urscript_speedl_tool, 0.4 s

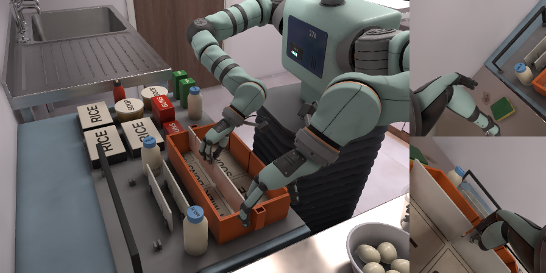R 21 554 659, -15 99 -8, -84 -17 -51, 0, tips 13 35 103, 17 45 105, 3 44 105. L 109 396 351, 0 100 0, 91 0 42, 81, tips 13 10 103, 18 -89 104, 3 -90 105. Base. Camera 649, 0 59 81, 100 0 0

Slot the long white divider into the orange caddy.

speedl(in_tool([0.000, -0.007, 0.041, 0.00, 0.00, 0.00]), a=5) # right
rq_move(255) # right
set_thumb([-0.003, 0.000, 0.000]) # right
set_index([-0.003, -0.002, -0.002]) # right
set_middle([0.000, -0.003, -0.003]) # right
speedl(in_tool([0.000, 0.000, 0.000, 0.00, 0.00, 0.00]), a=5) # left
rq_move(0) # left
set_thumb([0.000, 0.000, 0.000]) # left
set_index([0.000, 0.000, 0.000]) # left
set_middle([0.000, 0.000, 0.000]) # left
set_base([0.000, 0.000, 0.000])
